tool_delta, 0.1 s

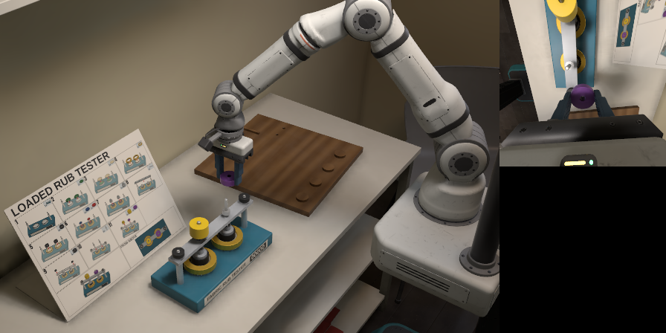R -44 995 1338, -1 100 1, -85 -1 53, 42. Base. Camera 1203, 0 58 81, 100 -1 0

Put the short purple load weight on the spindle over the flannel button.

R541479478501501507490 B500500500
